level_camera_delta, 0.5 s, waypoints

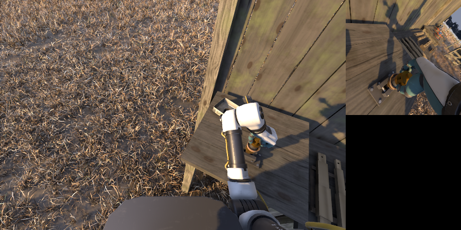R 364 599 329, 0 100 0, 99 0 -11, 31, tips 15 24 124, 24 69 125, 6 69 125, -10 43 56, -22 42 51. Base. Camera 737, 0 78 62, 100 0 0

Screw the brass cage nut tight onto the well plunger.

R502499500500412500512t499493500i500506500m500507500r500499502l501499501 B500500500
